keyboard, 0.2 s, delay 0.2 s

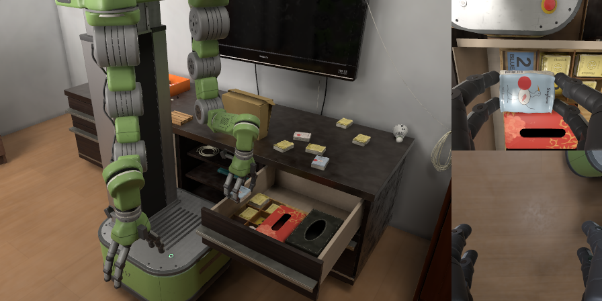R -230 726 754, 0 100 0, 59 0 80, 126, tips 18 -74 147, 18 74 147, -18 74 147, -18 -74 147. L 49 773 1141, -7 100 6, 60 -1 80, 63, tips 18 39 147, 18 -40 147, -18 -40 147, -18 40 147. Base. Camera 1271, 0 47 88, 100 0 0

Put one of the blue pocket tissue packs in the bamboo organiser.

L> x3
